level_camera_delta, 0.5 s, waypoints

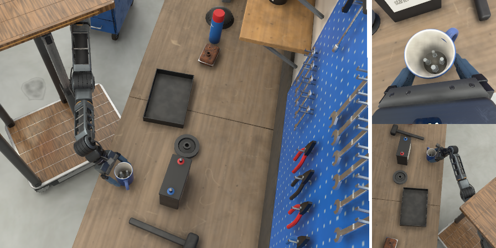R -196 1522 569, 61 75 -24, -37 1 -93, 94. Camera 1564, 5 88 48, 100 -6 0

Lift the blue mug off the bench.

R500500500500500500449
